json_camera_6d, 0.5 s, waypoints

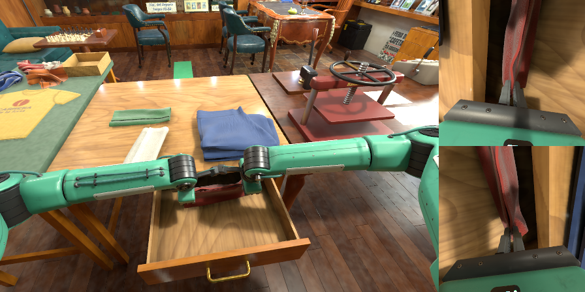R 91 141 724, -5 47 88, -14 -88 46, 7. L -108 163 702, -6 47 88, 14 88 -46, 8. Base. Head -8 42. Camera 1310, 0 -74 -67
{"right": {"position": [0.091, 0.141, 0.724], "rotation": [-0.989, 0.102, -0.110, -0.142, -0.876, 0.461], "gripper": 0.007}, "left": {"position": [-0.108, 0.163, 0.702], "rotation": [0.989, -0.093, 0.115, 0.136, 0.879, -0.457], "gripper": 0.008}, "base": [0.000, 0.000, 0.000], "head": [-0.140, 0.734]}

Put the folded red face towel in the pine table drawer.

{"right": {"position": [0.096, 0.172, 0.714], "rotation": [-0.989, 0.105, -0.109, -0.146, -0.845, 0.515], "gripper": 0.005}, "left": {"position": [-0.104, 0.195, 0.692], "rotation": [0.989, -0.094, 0.117, 0.141, 0.850, -0.507], "gripper": 0.007}, "base": [0.000, 0.000, 0.000], "head": [-0.140, 0.734]}
